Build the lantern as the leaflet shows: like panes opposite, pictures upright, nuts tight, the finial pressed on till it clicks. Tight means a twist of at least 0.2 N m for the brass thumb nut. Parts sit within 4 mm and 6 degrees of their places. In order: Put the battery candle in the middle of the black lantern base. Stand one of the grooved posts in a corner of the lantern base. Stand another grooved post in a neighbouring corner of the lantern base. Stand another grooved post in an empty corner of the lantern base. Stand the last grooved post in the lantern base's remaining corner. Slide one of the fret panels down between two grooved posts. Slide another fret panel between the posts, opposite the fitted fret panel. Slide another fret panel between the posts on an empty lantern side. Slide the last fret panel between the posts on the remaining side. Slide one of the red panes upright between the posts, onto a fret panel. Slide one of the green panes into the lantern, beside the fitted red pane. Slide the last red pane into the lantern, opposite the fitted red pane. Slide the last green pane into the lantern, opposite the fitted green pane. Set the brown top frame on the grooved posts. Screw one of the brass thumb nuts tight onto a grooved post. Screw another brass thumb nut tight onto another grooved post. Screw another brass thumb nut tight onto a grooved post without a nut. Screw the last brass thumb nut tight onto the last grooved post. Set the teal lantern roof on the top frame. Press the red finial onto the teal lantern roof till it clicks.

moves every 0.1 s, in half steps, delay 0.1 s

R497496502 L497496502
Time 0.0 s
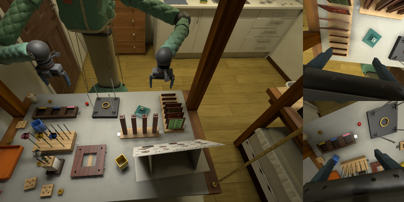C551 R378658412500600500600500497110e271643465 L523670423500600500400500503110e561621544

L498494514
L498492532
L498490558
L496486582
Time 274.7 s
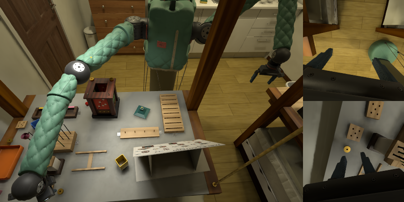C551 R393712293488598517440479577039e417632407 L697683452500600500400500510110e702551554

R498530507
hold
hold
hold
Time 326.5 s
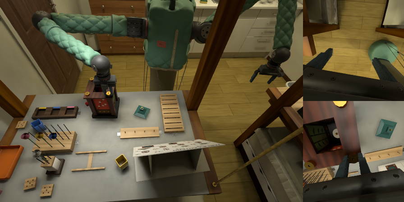C551 R446674410499600500599501488025e350608490 L697682452500600500400500510110e702551553

R498500501499610498500
R500500503500606500500
R500500503500608500500e500494497
R500500503499608498500
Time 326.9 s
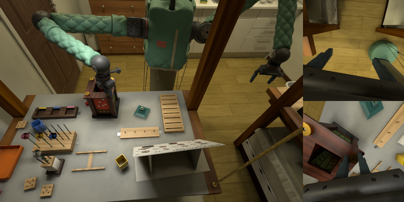C551 R446674410500600500561500421024e350607490 L697682452500600500400500510110e702551553

R500500503500606500500
R500500503498608501500e502496496
R500500500498608501500
R500500500500608500500e502490496
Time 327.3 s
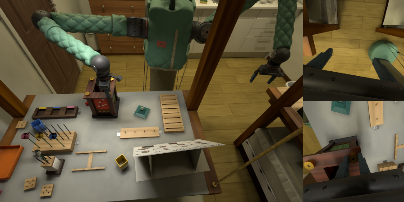C551 R446674410500600501487501401024e350606490 L697682452500600500400500510110e702551553

R500500500497606500500
R500500500498606501500
R500500500500606500500e500492497
R500500500497608500500
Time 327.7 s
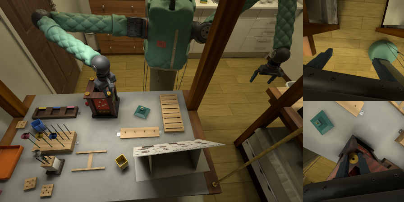C551 R446674410500600501421500439024e350605490 L697682452500600500400500510110e702551553

R500500500498608501500
R500500500498608501500e501498494
R500500500498606501500e502490496
R500500500498606501500
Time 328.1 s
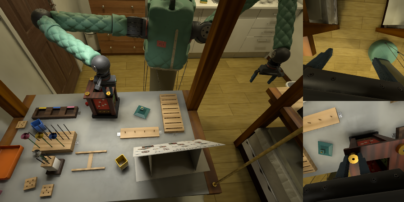C551 R446674410500600501401500512024e350604490 L697682452500600500400500510110e702551553

R500500500498608501500e502492496
R498500501498610501500
R498500501498608501500e503492495
R498500501498606501500
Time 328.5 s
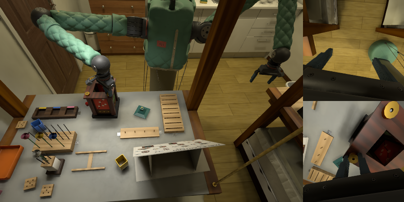C551 R446674410500600500438500578024e350603490 L697682452500600500400500509110e702551553

R498500501500608500500e503492495
R498498501500608500500
R498498501500608500500e503490495
R498498501500602500500
